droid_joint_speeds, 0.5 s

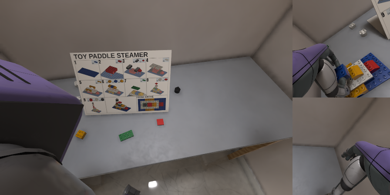R joints 131 44 -62 95 -101 107 -133, 494 -192 600, 0 0 -100, 100 0 0, 96, tips 15 -12 123, 21 106 124, 4 106 125, -13 107 122. L joints -36 10 59 112 53 -46 -4, 77 550 76, 1 -1 -100, -73 -68 0, 16, tips 18 -25 107, 17 -67 108, 6 -44 63, -10 -43 56. Torso joints 475. Base. Head 30 55. Camera 127 36 614, 50 29 -82, 50 -87 0

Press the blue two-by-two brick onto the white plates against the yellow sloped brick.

[0.00, 0.00, 0.00, 0.00, 0.00, 0.00, 0.00, 0.00, 0.000, 0.000, 0.000, 0.000, 0.000, 0.000, 0.000, 0.000, 0.000, 0.000, 0.000, 0.000, 0.06, -0.01, -0.01, -0.07, -0.09, 0.02, 0.05, 0.99, 0.000, 0.000, 0.000, 0.000, 0.000, 0.000, 0.000, 0.000, 0.000, 0.000, 0.000, 0.000, 0.000, 0.000, 0.000, 0.000, 0.00, 0.00]
